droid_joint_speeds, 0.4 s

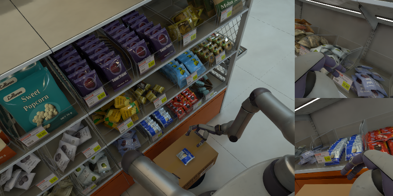R joints 30 97 90 -66 -53 38, 483 -106 55, -2 82 -58, 99 8 8, 77, tips 16 5 137, 27 98 138, 6 98 138, -11 30 88. L joints 18 92 113 4 -97 43, 491 251 133, 71 -37 -59, -51 -85 -8, 105, tips 16 9 137, 28 -112 138, 5 -112 138, -11 -31 88. Camera 26 345 1327, 56 -24 -79, -51 -85 -10

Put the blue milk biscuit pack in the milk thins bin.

[0.00, 0.13, -0.06, -0.20, 0.07, -0.03, 0.27, 0.000, 0.000, 0.000, 0.000, 0.000, 0.000, 0.000, 0.000, 0.000, 0.000, 0.000, 0.000, 0.13, 0.01, 0.09, -0.19, -0.12, -0.06, 0.01, 0.000, 0.000, 0.000, 0.000, 0.000, 0.000, 0.000, 0.000, 0.000, 0.000, 0.000, 0.000]
